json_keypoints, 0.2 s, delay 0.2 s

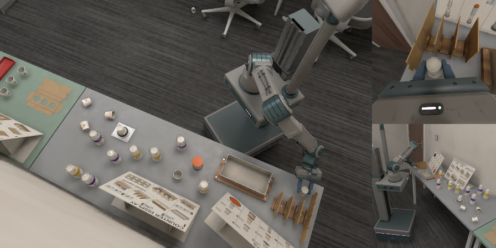R 166 615 59, 45 61 -65, 81 -59 0, 39. Base. Camera 744 577 1443, -16 -37 -91, -88 48 -4
{"arm": {"points": [112.3, 542.1, 137.2, 142.5, 632.9, 59.0, 190.0, 598.1, 59.1]}, "base": [0.0, 0.0, 0.000]}

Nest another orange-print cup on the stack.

{"arm": {"points": [111.8, 543.3, 225.3, 142.2, 633.8, 147.0, 189.5, 599.0, 147.1]}, "base": [0.2, 0.0, 0.000]}
